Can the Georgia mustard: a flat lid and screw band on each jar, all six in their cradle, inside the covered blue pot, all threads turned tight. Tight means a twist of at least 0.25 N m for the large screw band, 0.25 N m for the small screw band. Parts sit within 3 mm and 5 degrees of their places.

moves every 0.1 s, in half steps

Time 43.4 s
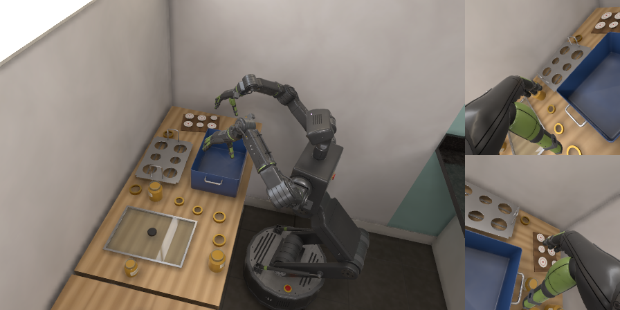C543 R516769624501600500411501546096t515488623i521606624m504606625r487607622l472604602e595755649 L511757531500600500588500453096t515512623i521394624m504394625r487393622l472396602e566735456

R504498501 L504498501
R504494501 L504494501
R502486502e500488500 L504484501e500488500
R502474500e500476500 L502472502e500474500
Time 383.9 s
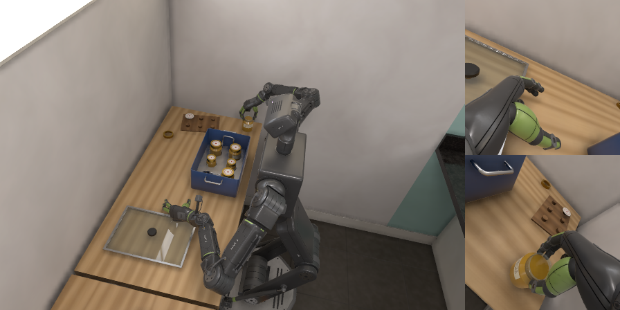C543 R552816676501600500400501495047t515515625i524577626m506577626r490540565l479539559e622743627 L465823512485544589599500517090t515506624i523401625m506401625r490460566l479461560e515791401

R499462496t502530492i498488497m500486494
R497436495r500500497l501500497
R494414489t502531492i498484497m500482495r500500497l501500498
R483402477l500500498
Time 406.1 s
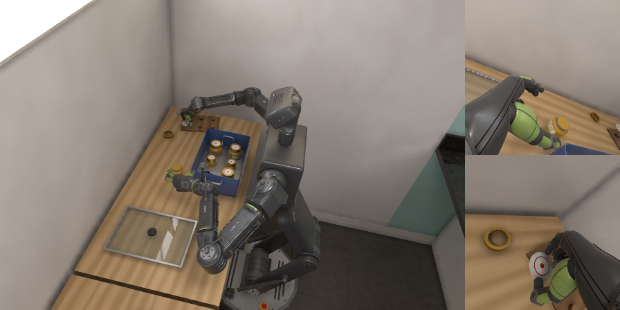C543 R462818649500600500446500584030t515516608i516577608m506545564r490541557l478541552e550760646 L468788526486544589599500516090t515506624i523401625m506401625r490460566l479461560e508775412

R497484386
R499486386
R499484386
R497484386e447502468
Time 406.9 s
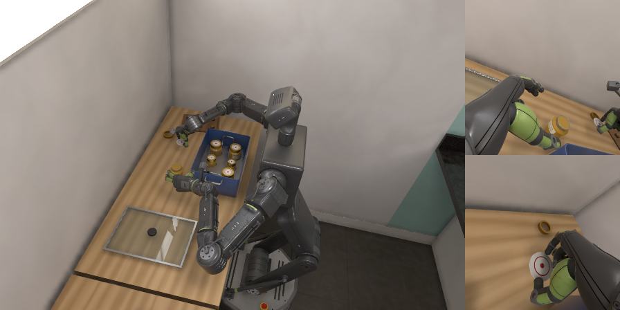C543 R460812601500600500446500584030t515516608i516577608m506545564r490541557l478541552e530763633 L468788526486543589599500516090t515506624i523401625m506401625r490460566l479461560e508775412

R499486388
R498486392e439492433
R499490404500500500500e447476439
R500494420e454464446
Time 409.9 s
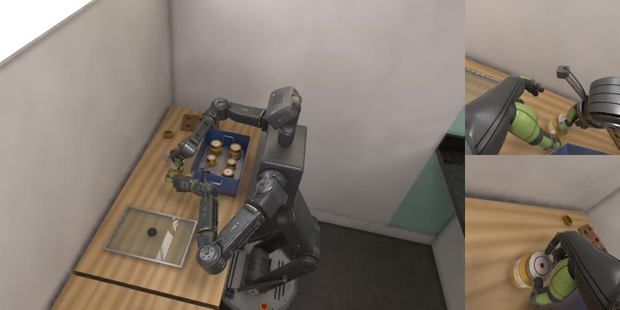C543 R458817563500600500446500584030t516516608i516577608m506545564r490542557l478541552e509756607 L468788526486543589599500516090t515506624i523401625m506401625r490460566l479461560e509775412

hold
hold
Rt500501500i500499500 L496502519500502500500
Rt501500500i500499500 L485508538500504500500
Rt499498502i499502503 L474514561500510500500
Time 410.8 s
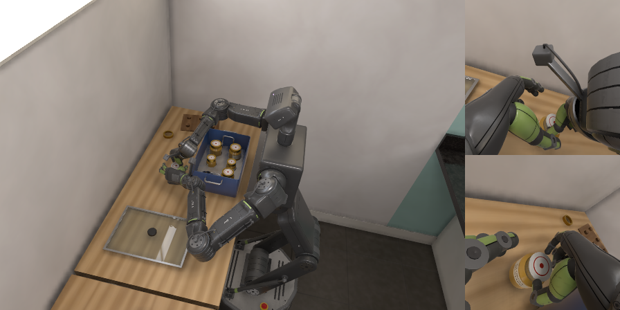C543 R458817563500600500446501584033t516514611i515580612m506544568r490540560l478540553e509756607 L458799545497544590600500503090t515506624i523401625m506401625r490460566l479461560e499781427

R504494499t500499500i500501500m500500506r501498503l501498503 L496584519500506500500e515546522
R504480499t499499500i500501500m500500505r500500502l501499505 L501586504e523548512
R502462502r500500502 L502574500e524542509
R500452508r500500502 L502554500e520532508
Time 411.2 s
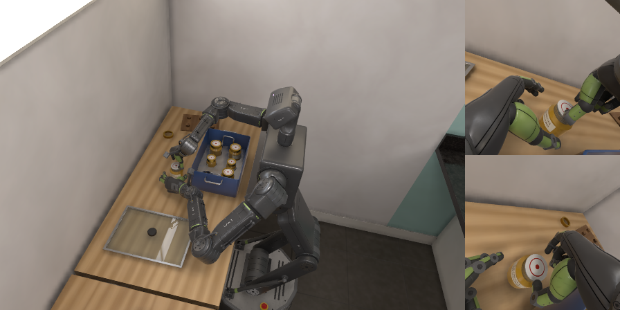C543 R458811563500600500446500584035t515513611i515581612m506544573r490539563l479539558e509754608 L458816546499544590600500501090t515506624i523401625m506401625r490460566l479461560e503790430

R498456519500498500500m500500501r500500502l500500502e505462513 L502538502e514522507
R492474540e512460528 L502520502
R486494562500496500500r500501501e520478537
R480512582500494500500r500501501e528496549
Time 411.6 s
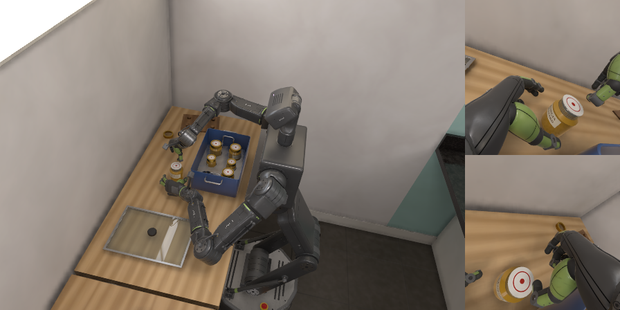C543 R456808573500600500444500583035t515513611i515581612m506544574r490540565l479539560e512747613 L458820547499543590600500501090t515506624i523401625m506401625r490460566l479461560e505793431

R477520595500492500500r500501501
R476522601500490500500
R476520601500488502500
R474520601500490502500
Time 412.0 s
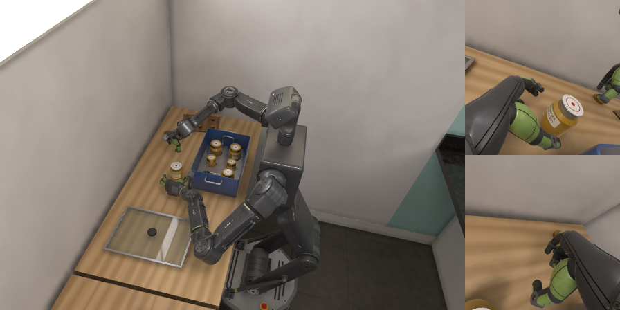C543 R450813594500600500438500578035t515513611i515581612m506544574r490540566l479539560e520749625 L458820547499544590600500501090t515506624i523401625m506401625r490460566l479461560e505793431

R474520601500490502500
R474522601500490500500
R475520599500490500500
R475520599500490502500
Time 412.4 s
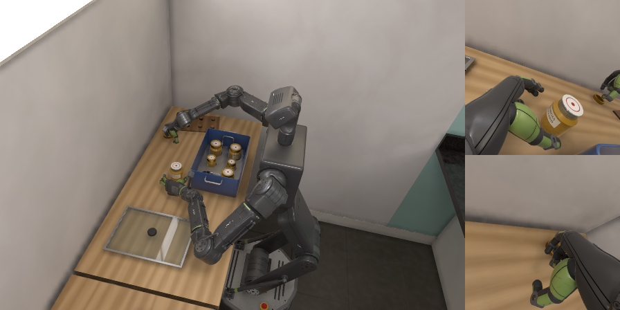C543 R444818616501600500432500574035t515513611i515581612m506544574r490540566l479539560e527752632 L458820547499544590600500501090t515506624i523401625m506401625r490460566l479461560e505793431

R475520599500488502500
R475520597500490502500e510508508
R477520595500490502500
R478516582500492502500
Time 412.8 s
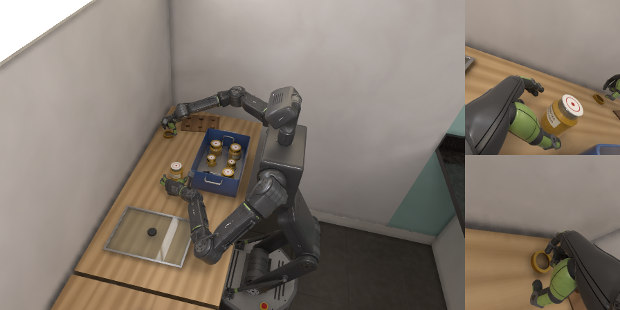C543 R438823637500600500427500568035t515513611i515581612m506544574r490540566l479539560e530754635 L458820547499544590600500501090t515506624i523401625m506401625r490460566l479461560e505793431

R483512567
R487508548500498502500
R492506532
R497502515
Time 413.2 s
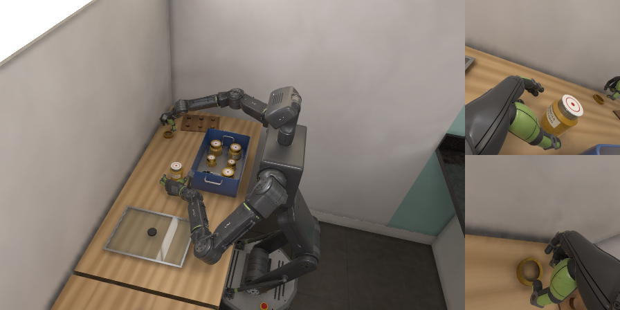C543 R435825647500600500426500567035t515513611i515581612m506544574r490540566l479539560e529757634 L458820547499544590600500501090t515506624i523401625m506401625r490460566l479461560e505793431

hold
R502496498
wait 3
R501496496
hold
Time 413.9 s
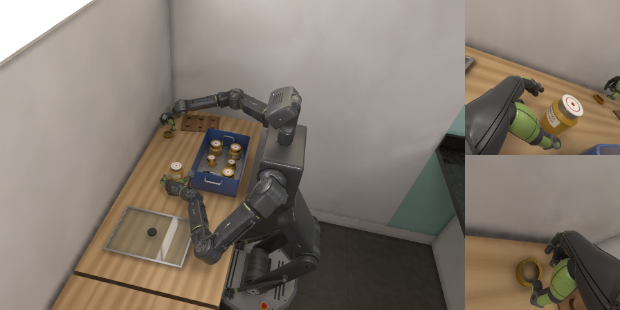C543 R435825647499600500426499567035t515513611i515581612m506544574r490540566l479539560e529757633 L458820547499544590600500501090t515506624i523401625m506401625r490460566l479461560e505793431

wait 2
Rt500499501i500501502m500500501
Rt501495507i501507508m499501512
Rt503488512i503516512m499509532
Rt501481511i506520510m499538546
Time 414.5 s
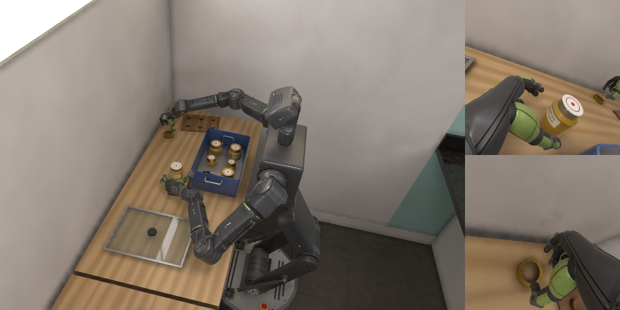C543 R435825647499600500426499567045t516507618i516590621m505544589r490540566l479539560e529757633 L458820547499544590600500501090t515506624i523401625m506401625r490460566l479461560e505793431

Rt497482505i506512505m501559537
Rt501488501m501552517
Rt499495499i503503499
Rt500498500i502503499
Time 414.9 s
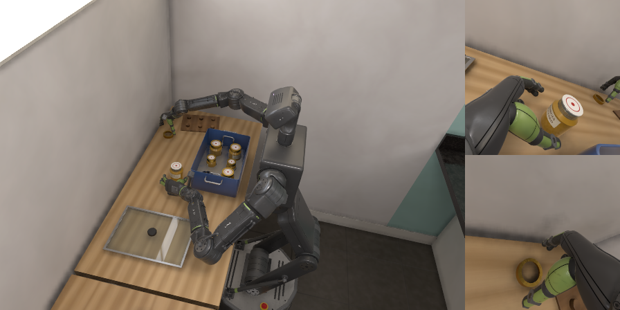C543 R435825647499600500426499567096t516489623i522603625m506604626r490540566l479539560e529757633 L458820547499544590600500501090t515506624i523401625m506401625r490460566l479461560e505793431

hold
hold
R505510497t500503501i500498500m500497500 L502506508
R507524496t500514501i500488500m500488500 L502514522
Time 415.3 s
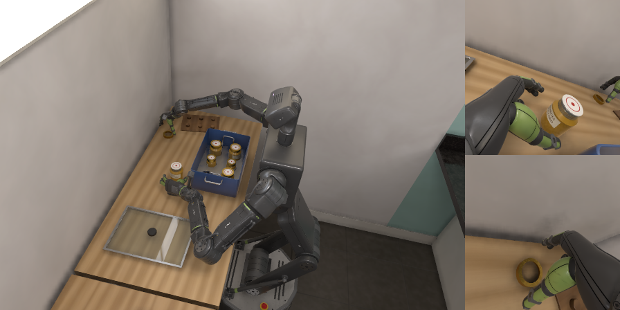C543 R435826647499600500426499567096t515488623i523603625m506605625r490540566l479539560e529757633 L458820548499544590600500501090t515506624i523401625m506401625r490460566l479461560e505794432

R507534496500500498500m500487500 L501522536
R504532497t500505500m500495500 L499524545
R502526498t500502499m500496500 L501518547
R504518497t500501500 L503510542e495514544
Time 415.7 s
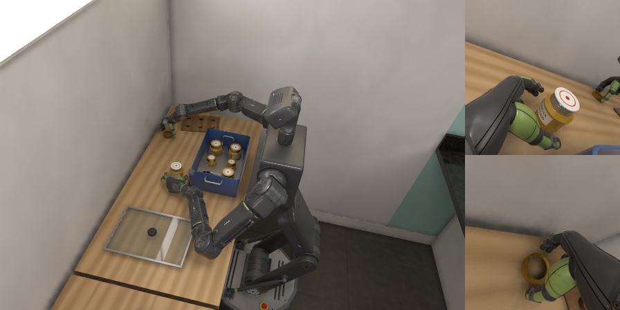C543 R436833647500600500426500567079t515499624i523592625m506595625r490540566l479539560e528761632 L458826557499544590600500501090t515506624i523401625m506401625r490460566l479461560e505799441

L501506533e493508536
R504498497 L501502522e495506526
L502502510e497504515
Le499500506
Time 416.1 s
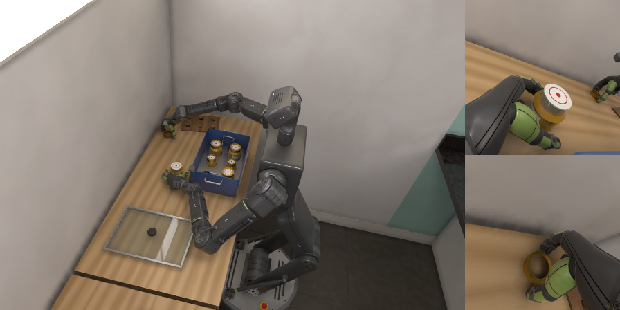C543 R436834647500600500426500567076t515501624i523592625m506592625r490540566l479539560e528761632 L458827562499544590600500501090t515506624i523401625m506401625r490460566l479461560e504801446

L502498498500500502500
hold
hold
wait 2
L501496496
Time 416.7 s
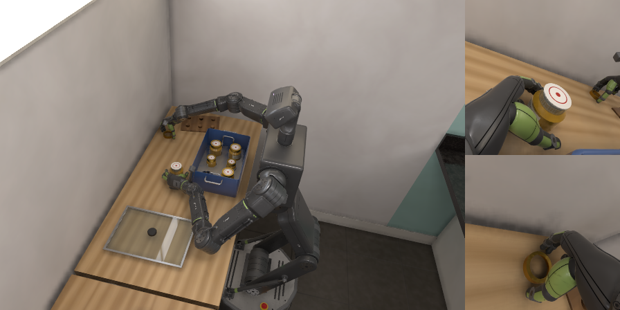C543 R436834647500600500426500567076t515501624i523592625m506592625r490540566l479539560e528761632 L458827562498544590600500501090t515506624i523401625m506401625r490460566l479461560e504801447

hold
hold
hold
R502496498502502500500t500513500i500486500m500488500 Lt500487500i500513500m500512500
hold
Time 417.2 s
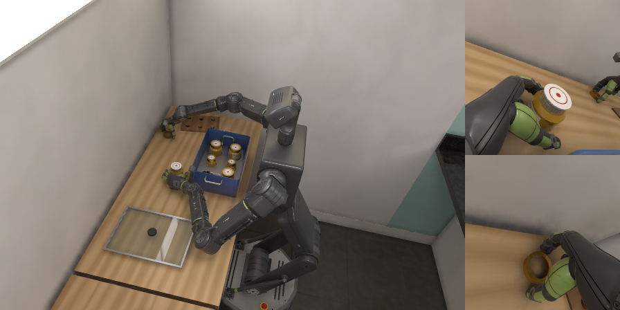C543 R436834647500600500426500567070t515504624i523589625m506589625r490540566l479539560e528761632 L458827562498544590600500501085t515503624i523404625m506403625r490460566l479461560e504801446

R501496496500500500500t500512500i500487500m500488500 Lt500488500i500512500m500512500
Rt500499500i500497500m500488500 Lt500488500i500512500m500512500
Rt501510499i500495500m500497499r500500499l500500499 L502498498t500499500i501500500m501508500
R502494500t501523497i499491499m500494498r500500497l501500497 Lt501489500i500504500m500504499r500500499l500500499
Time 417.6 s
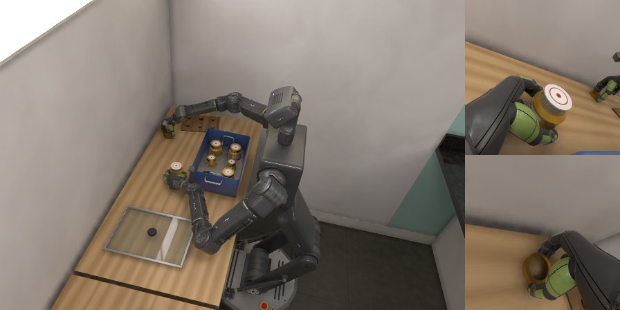C543 R436834647500600500426500567054t515509624i523579625m506577626r490540565l479539559e528761631 L457827562498544590600500502064t515494624i524415626m506415626r490460566l479461560e504801446

R504480497t502534493i499487498m500492496 Lt501475497i499509499m500507498r500500497l501500497
R503464495t502530494m500489497r500500497l501501497 Lt502466495i499515499m500512497
R505450487500496500500t503531493i499482497m500485496r500500497l501500497e506472511 Lm500514498r500500497l501499497
R507446474500490500500e509468514 Lt502468494i499517498m500516497r500500497l501500497
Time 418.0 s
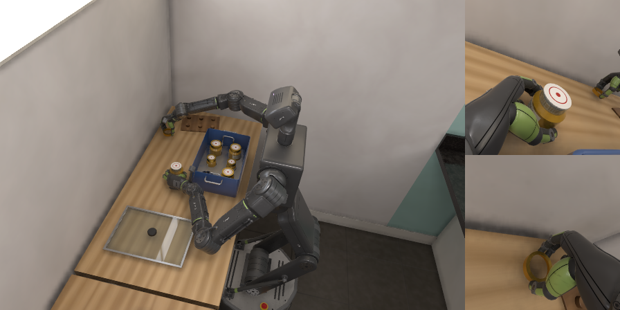C543 R436828646500600500425500567051t515513624i524580625m506579625r490540562l479539556e529758633 L458827562498544590600500501062t515491624i524415625m506414625r490460563l479461557e504801446

R513454452500474500500r500500497l500500498 Lr500500497l500500498
R517468435500456500500 Lr500500497l500500498
R519476435500444500500i498482497r499501497l500500498
R518480439500440500500 Lr500499497l500499498
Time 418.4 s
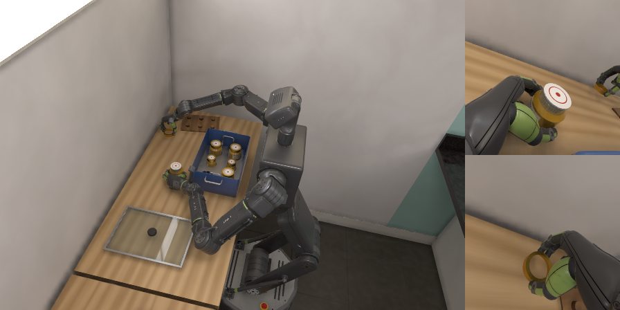C543 R439821634500600501410500543051t515513624i524580625m506579625r490540559l479539553e535754639 L457827562498544590600500502061t515490624i524415625m507414625r491460559l479461554e504801446

R517482441500438498500l500501498
R517482441498436498500e510492508
R515482442498436500500r500501499e509492506 Lr499499499l500499499
R517482441498436500500
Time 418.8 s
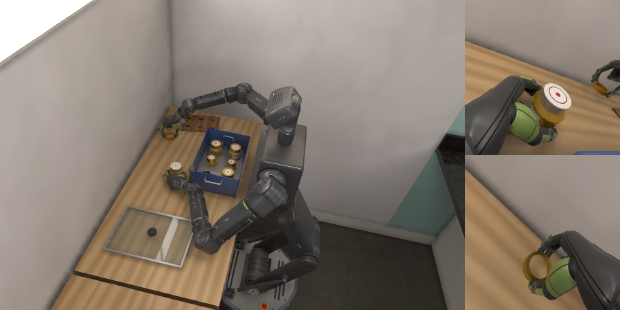C543 R442818622500600500400500498051t515513624i524580625m506579625r490541557l479540552e539752641 L457827562499544590600500501061t515490624i524415625m507414625r490459557l479460552e504801446

R517482443500436500500r500501499l500501499
R517480443500436500500 Lm499517497r500499499l500499499
R517484441500436500500
R517484441500436500500
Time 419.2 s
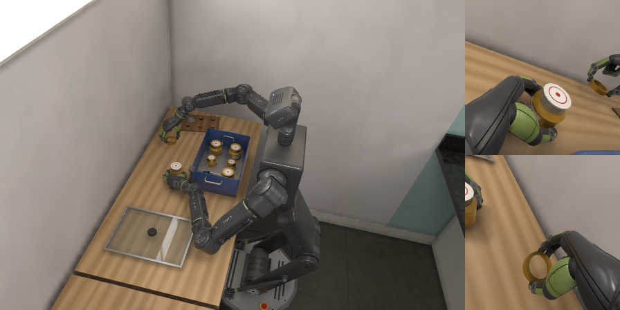C543 R445814611500600500412500453051t515513624i524580625m506579625r490542556l478541551e538754641 L458827562499544590600500501061t515490624i524415625m506414625r490458556l478458551e504801446

R517482441500436500500
R517482441500436498500
R515482444500436498500e465506470
R517482443500436500500e459498468
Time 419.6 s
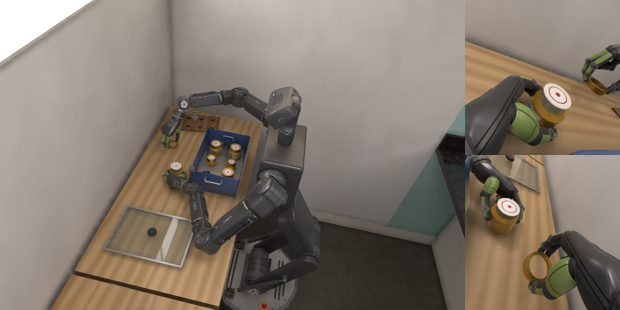C543 R448811599501600501443501418051t515513624i524580625m506579625r490542556l478541551e532756636 L458827562499544590600500501061t515491624i524415625m506414625r490458556l478458551e504801446

R517482441498436500500
R517482441500438500500
R517482443500438500500
R515482444500436500500
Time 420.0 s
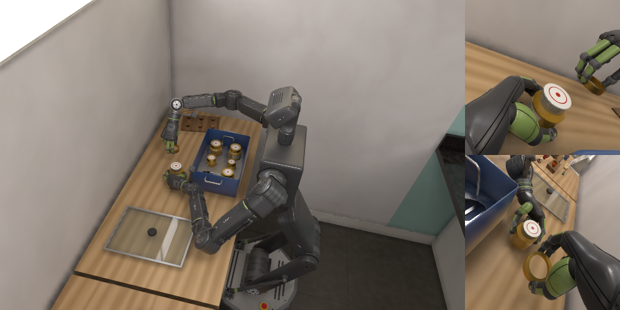C543 R451808587500600500486500401051t515513624i524580625m506579625r490542556l478541551e524756629 L458827562499544590600500501061t515491624i524415625m506414625r490458556l478458551e504801446

R515482444500436500500
R515482444500438500500e451486439
R517482443500438500500
R517482443500438500500t504531493m500486497r500501500
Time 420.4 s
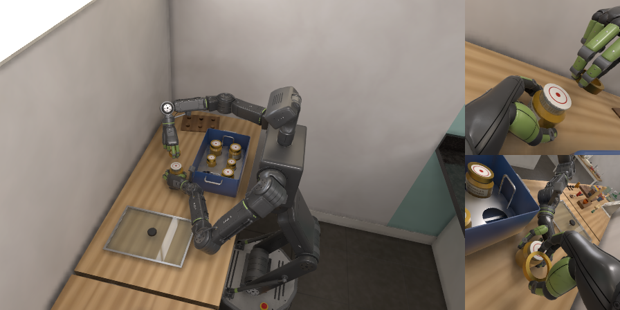C543 R454805575500600500532500405051t515513624i524580625m506579625r490542556l478541551e514754617 L458827562498544590600500501061t515491624i524415625m506414625r490458556l478458551e504801446

R517484441500438500500
R519486441500440500500
R519496441502450500500
R517508443502462500500
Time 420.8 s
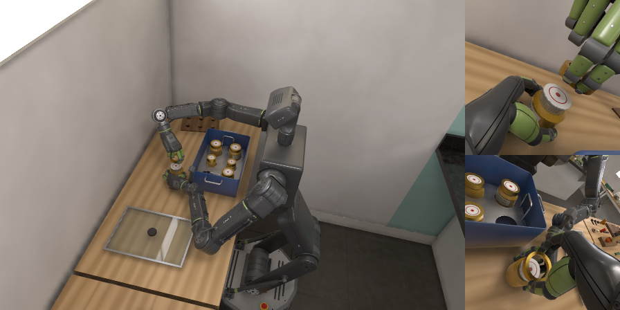C543 R457803562500600500569500427051t517513624i524580625m507579625r490543556l478541551e507753603 L457827562498544590600500501061t515491624i524415625m506414625r490458556l478458551e504801446

R514520460500478498500
R510526480500490498500
R505518493
hold
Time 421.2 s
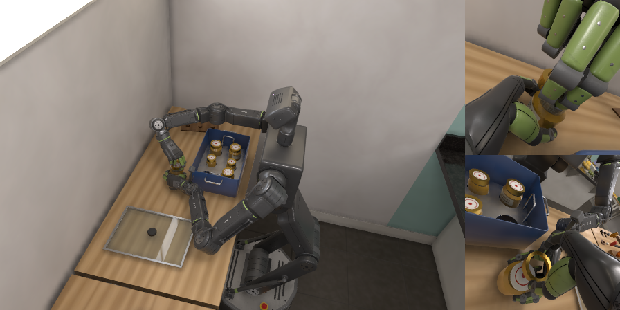C543 R459807557501600500576500436051t517513624i524580625m507579625r490543556l478541551e505756597 L457827562498544590600500501061t515491624i524415625m506414625r490458556l478458551e504801446

hold
hold
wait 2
R505498503 L502498502
hold
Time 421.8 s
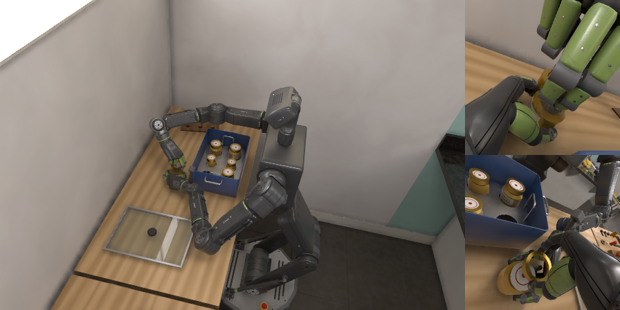C543 R459807557501600500576500435051t517513624i524580625m507579625r490543556l478541551e505756597 L457827562498543590600500501061t515491624i524415625m506414625r490458556l478458551e504801446

Lt503468494m500516497r500499500
hold
hold
R500500508t501531493
R497500517
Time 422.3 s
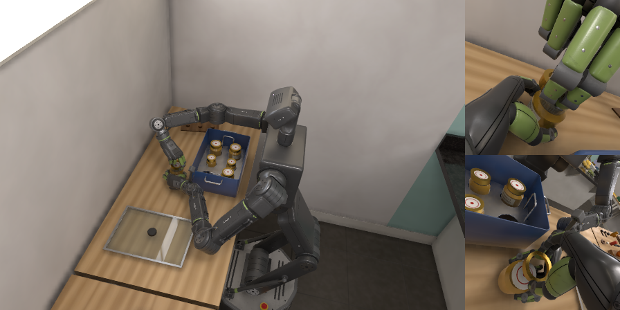C543 R459808558501600500576500435051t516513624i524580625m507579625r490543556l478541551e505756597 L458827562499544590600500501061t515491624i524415625m506414625r490457556l478458551e504801446

R496500519
R496502519501500504500
R502504510508500511500e503488516
R510506500514500518500
